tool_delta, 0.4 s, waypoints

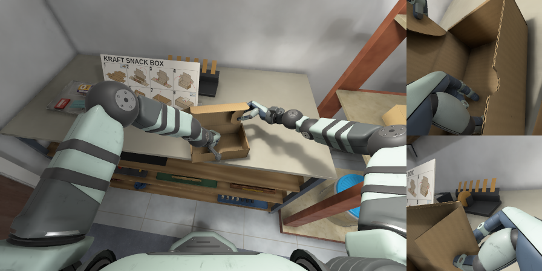R 143 538 483, -91 42 -7, -8 0 100, 13, tips 12 14 104, 16 39 104, 6 40 105, -11 42 102. L 42 654 393, -3 100 -3, -55 -4 -83, 16, tips 13 -20 104, 12 -62 106, 5 -37 62, -8 -34 55. Base. Head 0 55. Camera 669, 0 82 57, 100 0 0

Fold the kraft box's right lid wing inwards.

R483492461500500500538t501488500i501530501m499528501r500525500 L500503511497500500503t500500500i500493501m500500500r500500499 B500500500
